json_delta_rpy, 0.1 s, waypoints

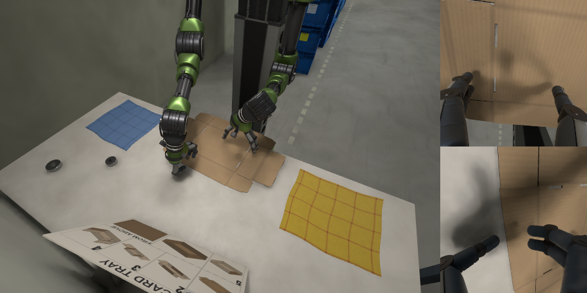R 612 76 26, -38 -2 -93, -93 -4 38, 40, tips 0 -29 129, 12 28 130, -12 28 130. L 420 205 45, 0 0 -100, 6 -100 0, 126, tips 0 75 145, 12 -74 147, -12 -74 146. Base. Camera 947 469 693, -54 -37 -76, -55 83 -2

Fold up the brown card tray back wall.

{"right": {"position": {"x": -2.2, "y": 0.5, "z": -4.4}, "rotation": {"roll": 0.0, "pitch": 0.1, "yaw": 0.0}, "thumb": {"thumb_x": 0.0, "thumb_y": 0.3, "thumb_z": 0.0}, "index": {"index_x": 0.0, "index_y": -0.7, "index_z": -0.1}}, "left": {"position": {"x": -16.9, "y": -12.8, "z": 0.2}, "rotation": {"roll": -0.1, "pitch": 0.1, "yaw": 2.0}, "thumb": {"thumb_x": 0.0, "thumb_y": -0.1, "thumb_z": 0.1}, "index": {"index_x": 0.0, "index_y": 0.3, "index_z": -0.4}, "middle": {"middle_x": 0.0, "middle_y": 0.4, "middle_z": 0.1}}, "base": {"forward": -0.3, "left": 0.0, "turn_left": 0.0}}
